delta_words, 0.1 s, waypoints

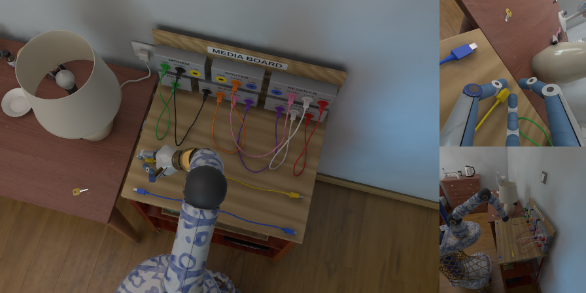R -236 1419 456, -75 62 21, -6 -38 92, 24, tips 0 -20 147, 17 10 147, -17 10 147. Base. Camera 2248, 0 94 33, 100 0 0

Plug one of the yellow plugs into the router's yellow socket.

R right 11 down 14 away 11 tipaway 0 open 1t500499499i499500500m500499500 B500500500
